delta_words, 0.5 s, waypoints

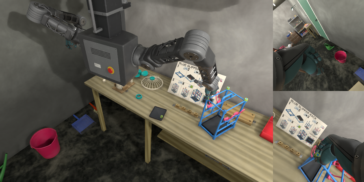R 447 786 887, 0 100 0, 63 0 77, 12, tips 14 35 124, 23 62 125, 7 61 125, -11 43 56. L -545 625 1367, -1 100 0, 77 1 63, 26, tips 15 -26 124, 24 -68 126, 6 -67 125, -10 -40 66. Base. Camera 1078, -2 63 78, 100 3 0

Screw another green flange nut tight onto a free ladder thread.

R left 1 up 1 away 1 cw 44 close 12t501511497i499495499m499495498r500500500 L right 0 open 1t500501500i500499500m500499500r500500500 B500500500
